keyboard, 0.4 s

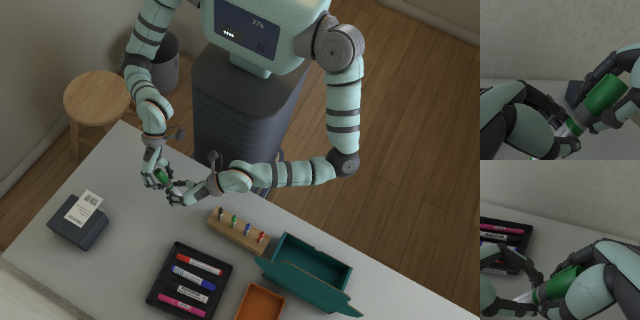R -118 1010 443, 45 86 -25, -66 13 -74, 25, tips 13 20 104, 18 56 105, 3 58 105. L -98 1037 431, -74 53 42, 49 0 87, 16, tips 13 -23 105, 18 -52 106, 4 -53 105. Base. Camera 1181, 8 89 45, 100 -9 0

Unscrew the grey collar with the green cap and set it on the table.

R> d1 k6 q12 j4 x4 thumb 0 2 0 index 0 -1 0 middle 0 -2 0 L> x15
